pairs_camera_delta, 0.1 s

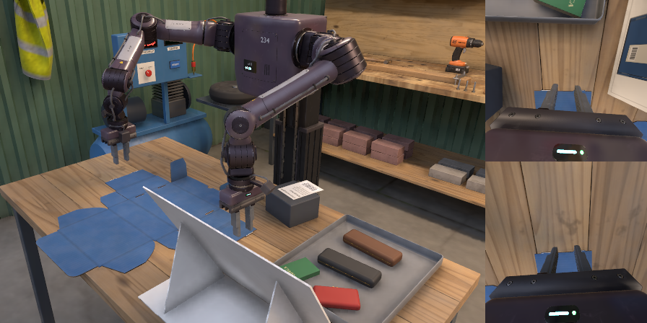R -430 -10 1489, -4 90 44, 68 -30 67, 32. L 0 173 1092, 3 92 38, -75 28 -60, 32. Base. Camera 666, 1 -91 -41

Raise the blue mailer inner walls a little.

R: position x=+0 y=+5 z=+2 | L: position x=+0 y=+4 z=+3 | base forward=+0 left=+0 turn_left=+0.0
